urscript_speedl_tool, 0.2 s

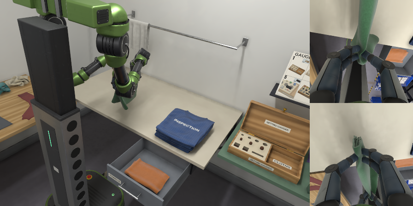R -83 813 1586, 0 100 1, 77 0 -64, 4, tips 0 -14 144, 12 7 146, -12 7 146. L -187 813 1439, 0 100 -1, 87 -1 -50, 2, tips 0 8 144, 12 -11 146, -12 -11 146. Base. Camera 1854, 4 53 84, 100 -8 0

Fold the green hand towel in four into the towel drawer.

speedl(in_tool([-0.023, 0.007, -0.095, 0.00, 0.00, 0.06]), a=5) # right
rq_move(255) # right
set_thumb([0.000, 0.000, 0.000]) # right
set_index([0.000, 0.000, 0.000]) # right
set_middle([0.000, 0.000, 0.000]) # right
speedl(in_tool([-0.028, -0.002, -0.096, 0.00, 0.00, 0.00]), a=5) # left
rq_move(254) # left
set_thumb([0.000, 0.000, 0.000]) # left
set_index([0.000, 0.000, 0.000]) # left
set_middle([0.000, 0.000, 0.000]) # left
set_base([0.000, 0.000, 0.00])
